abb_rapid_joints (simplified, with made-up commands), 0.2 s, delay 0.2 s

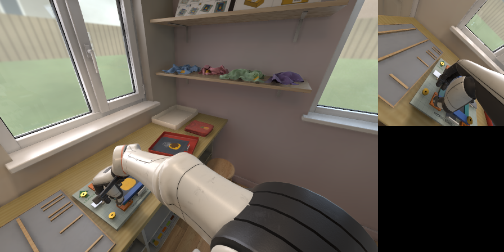R joints 0 -18 133 14 37 -49, 492 66 894, 0 -2 -100, 92 38 -1, 31, tips 21 41 176, 33 93 178, 9 92 178, -14 57 93, -30 56 84. Torso joints 359. Base. Camera 7 95 1452, 64 -59 -49, -68 -73 0
MoveAbsJ [0.0,-17.8,133.4,14.4,36.8,-49.0], v10, fine, tool0;
g_MoveTo 30.6;
Set_thumb [21.1,40.5,176.4];
Set_index [33.3,92.6,178.2];
Set_middle [8.8,92.3,177.9];
Set_ring [-13.7,56.8,93.4];
Set_little [-30.0,55.7,84.4];
Set_torso [359.2];
Set_base [0.0,0.0,0.0];

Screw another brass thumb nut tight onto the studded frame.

MoveAbsJ [-1.0,-14.2,135.8,27.7,36.4,-68.4], v300, fine, tool0;
g_MoveTo 30.2;
Set_thumb [20.3,40.5,176.6];
Set_middle [8.8,92.2,177.9];
Set_ring [-13.8,56.7,93.4];
Set_little [-29.6,55.7,84.4];
Set_base [-0.1,0.1,0.0];
